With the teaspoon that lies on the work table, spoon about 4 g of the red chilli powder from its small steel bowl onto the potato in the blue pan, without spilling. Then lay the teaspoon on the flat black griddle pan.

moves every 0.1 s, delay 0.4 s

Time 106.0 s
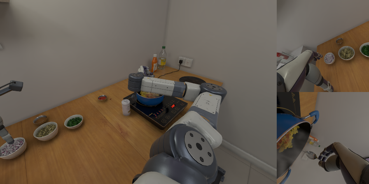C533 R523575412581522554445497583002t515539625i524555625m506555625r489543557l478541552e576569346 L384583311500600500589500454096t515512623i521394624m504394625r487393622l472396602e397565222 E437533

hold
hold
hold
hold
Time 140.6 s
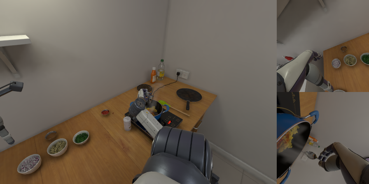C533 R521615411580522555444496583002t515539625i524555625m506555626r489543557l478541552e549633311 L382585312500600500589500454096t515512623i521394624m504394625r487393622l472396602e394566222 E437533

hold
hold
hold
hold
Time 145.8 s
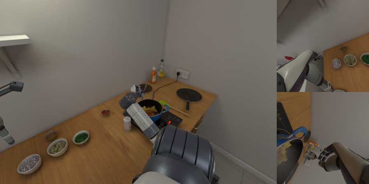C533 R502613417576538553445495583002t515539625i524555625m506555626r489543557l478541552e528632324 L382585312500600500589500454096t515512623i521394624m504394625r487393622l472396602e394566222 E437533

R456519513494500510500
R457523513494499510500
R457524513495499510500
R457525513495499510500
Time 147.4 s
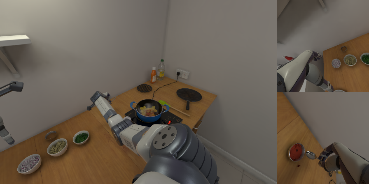C533 R438653436545583535448492585002t515539625i524555625m506555626r489543557l478541552e481612335 L382585312500600500589500454096t515512623i521394624m504394625r487393622l472396602e394566222 E437533

R499508500501496507500
R499507500500496510500
R499506500499496512500
R499506499498496511500
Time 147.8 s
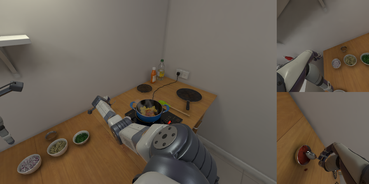C533 R437661436541584536446490584002t515539625i524555625m506555626r489543557l478541552e483613334 L382585312500600500589500454096t515512623i521394624m504394625r487393622l472396602e394566222 E437533

R500504498498498509500
R501503496497500507500
R501502494498500505500
R502501494498500503500
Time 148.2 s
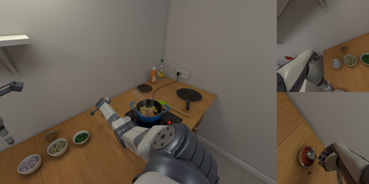C533 R436664436526589538444482581002t515539625i524555625m506555626r489543557l478541552e487618333 L382585312500600500589500454096t515512623i521394624m504394625r487393622l472396602e394566222 E437533

R502501495499500502500
R503501496499500502500
R503502496
R504501496499500501500
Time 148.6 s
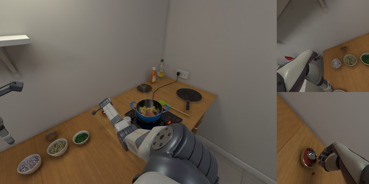C533 R436665434518592536445479581002t515539625i524555625m506555626r489543557l478541552e490621331 L382585312500600500589500454096t515512623i521394624m504394625r487393622l472396602e394566222 E437533

R505501496499500502500
R506501496498500503500
R506501498495501504500
R507501499493502506500
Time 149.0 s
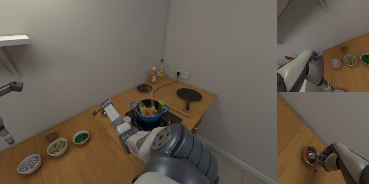C533 R437665433515593534445479581002t515539625i524555625m506555625r489543557l478541552e491623329 L382585312500600500589500454096t515512623i521394624m504394625r487393622l472396602e394566222 E437533

R505500500491502507500
R503498500490502506500
R502496502490502506500
R502496503490501506500
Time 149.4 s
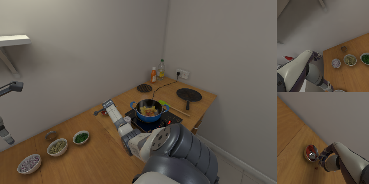C533 R439666431511595529447480583002t515539625i524556625m506555625r489543557l478541552e494624329 L382585312500600500589500454096t515512623i521394624m504394625r487393622l472396602e394566222 E437533

R501494504491501506500
R501492505493501506500
R499491505495501505500
R498490505497500503500
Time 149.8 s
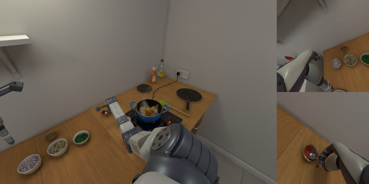C533 R440665431502599516451487586002t515539625i524555625m506555625r489543557l478541552e493621332 L382585312500600500589500454096t515512623i521394624m504394625r487393622l472396602e394566222 E437533

R498492504499500502500
hold
hold
hold
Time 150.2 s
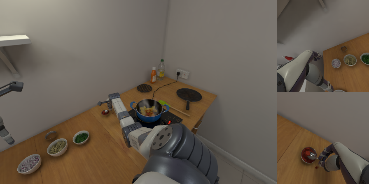C533 R440662432494600507453491588002t515539625i524555625m506555625r489543557l478541552e493617336 L382585312500600500589500454096t515512623i521394624m504394625r487393622l472396602e394566222 E437533

hold
hold
hold
hold
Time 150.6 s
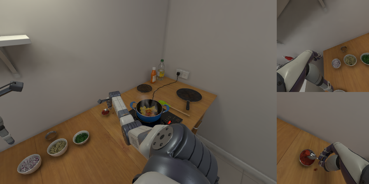C533 R440661433493600506453491588002t515539625i524555625m506555625r489543557l478541552e493617336 L382585312500600500589500454096t515512623i521394624m504394625r487393622l472396602e394566222 E437533

hold
hold
hold
hold
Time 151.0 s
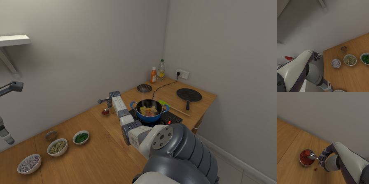C533 R440661433493600506453491588002t515539625i524555625m506555625r489543557l478541552e493617336 L382585312500600500589500454096t515512623i521394624m504394625r487393622l472396602e394566222 E437533

hold
hold
hold
hold
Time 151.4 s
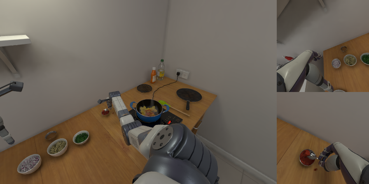C533 R440661433493600506453491588002t515539625i524555625m506555625r489543557l478541552e493617336 L382585312500600500589500454096t515512623i521394624m504394625r487393622l472396602e394566222 E437533

hold
hold
hold
hold
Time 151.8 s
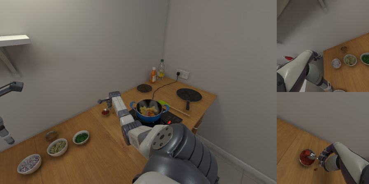C533 R440661433493600506453491588002t515539625i524555625m506555625r489543557l478541552e493617336 L382585312500600500589500454096t515512623i521394624m504394625r487393622l472396602e394566222 E437533

hold
hold
hold
hold
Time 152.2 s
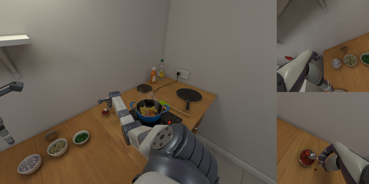C533 R440661433493600506453491588002t515539625i524555625m506555625r489543557l478541552e493617336 L382585312500600500589500454096t515512623i521394624m504394625r487393622l472396602e394566222 E437533

hold
hold
hold
hold
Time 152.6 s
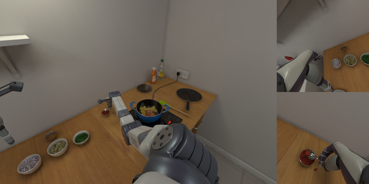C533 R440661433493600506453491588002t515539625i524555625m506555625r489543557l478541552e493617336 L382585312500600500589500454096t515512623i521394624m504394625r487393622l472396602e394566222 E437533

hold
hold
hold
hold
